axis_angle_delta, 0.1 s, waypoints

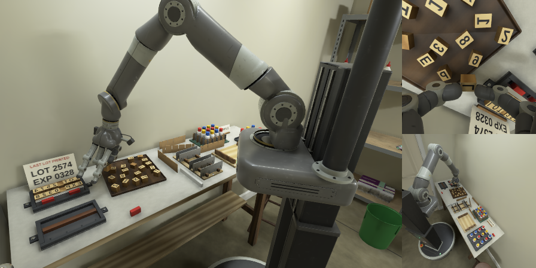R 686 -43 74, 18 4 -98, 5 100 5, 18, tips 0 -23 158, 30 117 164, 0 18 160, -30 116 163. Base. Camera 186 667 571, 15 -91 -39, -98 -18 6

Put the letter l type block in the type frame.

position: -1.8 8.1 0.0; rotation: 0.02 0.01 1.00 24.6; gripper: 1.6; thumb: 0.0 0.1 -0.1; index: 0.0 0.0 0.0; middle: 0.0 -0.2 -0.1; ring: 0.0 0.0 0.0
base: 0.0 0.0 0.0
